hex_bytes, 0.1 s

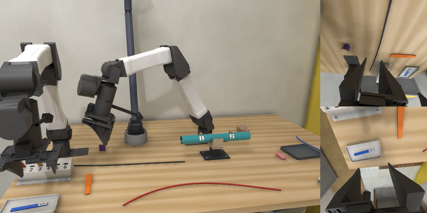R -311 333 561, 0 100 -1, 97 1 23, 75. L -190 358 813, -31 95 -3, 3 -2 -100, 37. Camera 1251, 0 28 96, 100 0 0

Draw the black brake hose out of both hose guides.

done
